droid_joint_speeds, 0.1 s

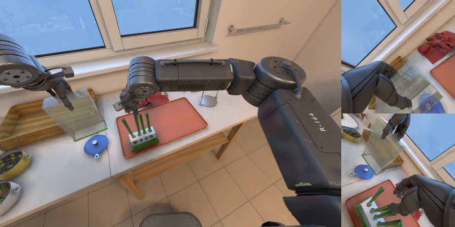R joints 98 12 -87 105 69 -69 55, 453 121 205, 0 0 -100, 73 68 0, 21, tips 13 23 104, 20 56 105, 6 56 106, -8 34 55, -18 32 50. L joints 152 67 -138 125 77 -78 78, 465 319 256, 0 0 -100, -90 -43 0, 52, tips 13 -2 105, 18 -66 105, 3 -67 105, -10 -65 102, -23 -65 91. Torso joints 703. Base. Head -3 47. Camera 133 -2 533, 68 -3 -73, -5 -100 0

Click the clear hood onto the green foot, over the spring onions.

[0.00, 0.00, 0.00, 0.00, 0.00, 0.00, 0.00, 0.74, 0.000, 0.000, 0.000, 0.000, 0.000, 0.000, 0.000, 0.000, 0.000, 0.000, 0.000, 0.000, 0.000, 0.000, 0.000, 0.00, 0.00, 0.00, 0.00, 0.00, 0.00, 0.00, 0.54, 0.000, 0.000, 0.000, 0.000, 0.000, 0.000, 0.000, 0.000, 0.000, 0.000, 0.000, 0.000, 0.000, 0.000, 0.000, 0.000, 0.000, 0.000, 0.00, 0.00, 0.00]
